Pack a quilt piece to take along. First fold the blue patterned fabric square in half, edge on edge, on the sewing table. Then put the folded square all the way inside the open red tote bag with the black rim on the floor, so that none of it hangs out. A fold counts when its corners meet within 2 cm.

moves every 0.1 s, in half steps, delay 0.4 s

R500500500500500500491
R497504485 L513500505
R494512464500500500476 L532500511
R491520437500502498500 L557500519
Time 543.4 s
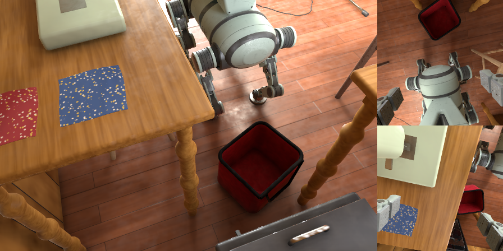C555 R453569431500600500594500533116e527537461 L552590447500600500406500467116e626550483

R486526415500502498462 L576500527e566508543
R482534406500502498500e454506467 L587500532e571504559
R478540403500502498470e449500472 L593500533e570506565
R472544404e445512463 L593498533e565510566
R469552407498502500478 L587500532e558510564
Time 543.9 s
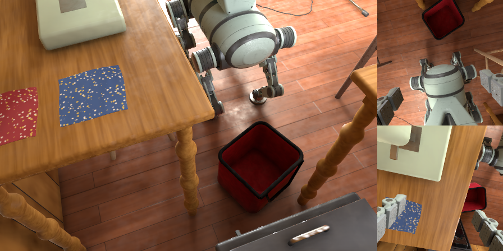C555 R451572421501600500595499532097e524539457 L562590450500600500406500467116e633551486

R464558414 L570500526e543508555
R460562420497502497482 L551500518e528506539
R458566423 L528498510
R455570427498502500494 L511500505
R453572432498502500500 L502500500
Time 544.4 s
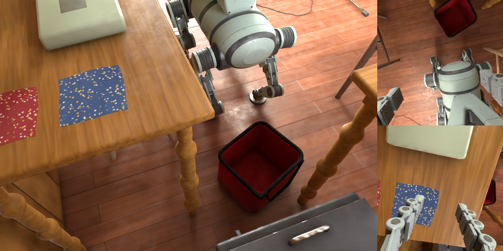C555 R444584395502600502595497530049e509543446 L586590458499600499406499467116e652554503

R450576438498502498496
R449576442
R451574444
R459560454498502500500
R470544469
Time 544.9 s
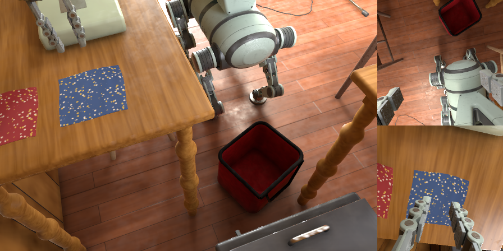C555 R432603376504600502596495529031e490555435 L591590460500600500406500467116e656555509

R483524482
R494508490
hold
hold
R500502500
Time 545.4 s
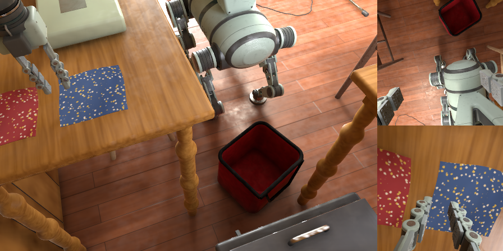C555 R421619364505600502596494528029e469570430 L591590460500600500406500467116e656555509

R500516502497500503500
R501528504497500505500
R503530505499500504500
R501528504502500502500
R500526502
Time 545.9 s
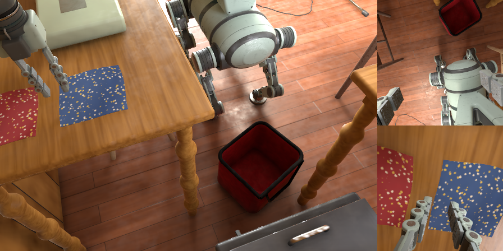C555 R420620363505600501596495528029e467572430 L591590460500600500406500467116e656555509

R500522500500500502500
R500512500
hold
hold
R502506500500500500491
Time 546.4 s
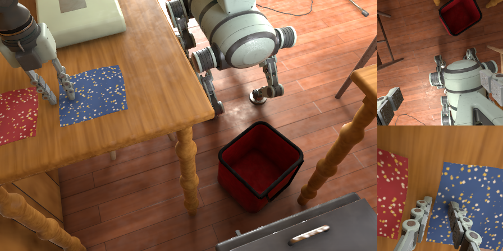C555 R421628364502600501596498528029e475573428 L591590460500600500406500467116e656555509

R506504501500500500484
R506504501
R508504502
R508506502
R506504501
